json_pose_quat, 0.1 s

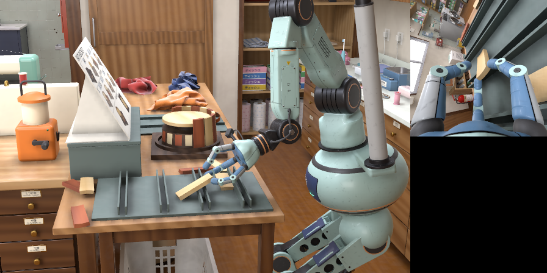R 393 298 72, 87 28 -40, -39 -11 -92, 37, tips 0 -24 146, 25 13 147, -25 13 147. Base. Camera 464 1737 633, -4 -95 -30, -100 4 0
{"arm": {"position": [0.393, 0.298, 0.072], "rotation": [0.442, -0.673, 0.498, -0.321], "gripper": 0.037, "thumb": [0.000, -0.024, 0.146], "index": [0.025, 0.013, 0.147], "middle": [-0.025, 0.013, 0.147]}, "base": [0.000, 0.000, 0.000]}

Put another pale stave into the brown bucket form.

{"arm": {"gripper": 0.018, "thumb": [0.000, -0.018, 0.144], "index": [0.013, 0.008, 0.142], "middle": [-0.013, 0.008, 0.141]}}
